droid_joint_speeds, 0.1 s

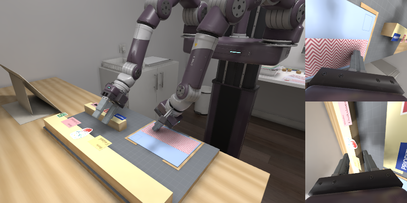R joints 4 51 59 47 -13 -26 -82, 628 -203 98, 75 5 -66, -66 -3 -75, 44. L joints -21 66 33 65 -87 -29 -64, 457 -75 36, 7 -54 -84, 5 -84 55, 0. Torso joints 845. Base. Camera 923 337 438, -66 -62 -42, -69 72 2

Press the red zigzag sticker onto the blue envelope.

[0.08, 0.22, -0.22, -0.12, -0.22, 0.11, 0.16, 0.54, 0.00, 0.00, 0.00, 0.00, 0.00, 0.00, 0.00, 1.00, 0.000, 0.000, 0.000, 0.00]
